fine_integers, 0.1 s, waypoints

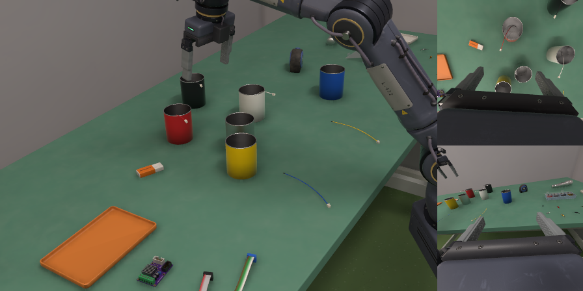R 381 -79 153, 53 83 -15, 84 -55 -7, 110. L 312 670 230, 14 13 -98, 69 -73 0, 110. Camera -821 680 679, 86 -2 -50, -5 -100 -5
38089,-7881,15306,-17672,-8928,-14669,11000,31219,66961,23007,-28397,-11290,-2728,11000

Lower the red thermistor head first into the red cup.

done
